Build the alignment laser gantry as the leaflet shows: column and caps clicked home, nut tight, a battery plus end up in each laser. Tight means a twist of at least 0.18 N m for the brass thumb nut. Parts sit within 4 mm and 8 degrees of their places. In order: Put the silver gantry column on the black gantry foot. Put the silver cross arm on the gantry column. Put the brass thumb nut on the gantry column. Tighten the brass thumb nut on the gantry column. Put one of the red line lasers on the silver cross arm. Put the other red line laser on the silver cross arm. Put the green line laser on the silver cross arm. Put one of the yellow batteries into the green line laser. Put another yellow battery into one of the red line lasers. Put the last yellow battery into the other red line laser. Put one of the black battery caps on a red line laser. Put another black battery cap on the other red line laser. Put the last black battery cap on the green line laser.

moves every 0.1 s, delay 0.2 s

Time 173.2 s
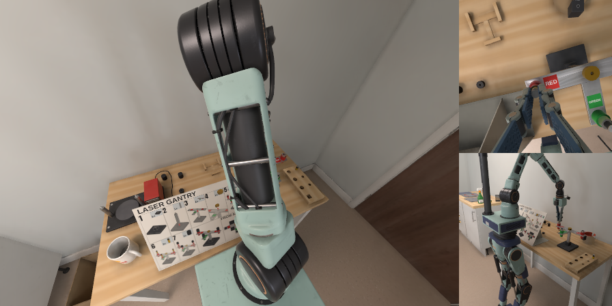C545 R522640369496599510592500539012e500509303

R500503500
R500500500
hold
hold
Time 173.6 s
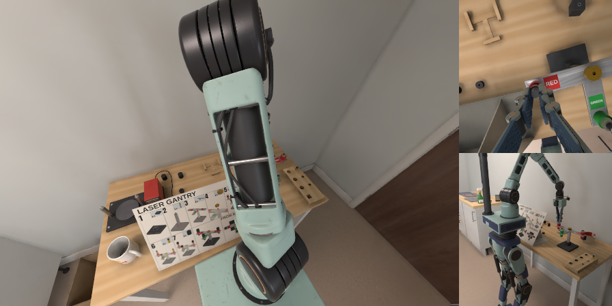C545 R522641369496599510592500539012e500510304

hold
hold
hold
R500500500500500500514
R501500501
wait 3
